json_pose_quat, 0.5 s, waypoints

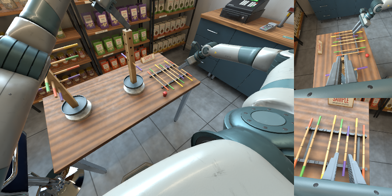R 635 -643 875, 57 9 -82, 12 -99 -3, 26. L 717 -256 1211, 6 -63 -77, -100 -10 0, 9. Base. Camera 121 -41 1423, 54 -30 -79, -49 -87 0
{"right": {"position": [0.635, -0.643, 0.875], "rotation": [0.032, -0.952, -0.053, -0.300], "gripper": 0.026}, "left": {"position": [0.717, -0.256, 1.211], "rotation": [0.227, 0.696, -0.633, 0.252], "gripper": 0.009}, "base": [0.000, 0.000, 0.000]}

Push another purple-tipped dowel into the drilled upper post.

{"right": {"position": [0.660, -0.651, 0.786], "rotation": [0.017, -0.953, -0.055, -0.299]}, "left": {"position": [0.718, -0.256, 1.211], "rotation": [0.227, 0.696, -0.633, 0.253], "gripper": 0.000}}
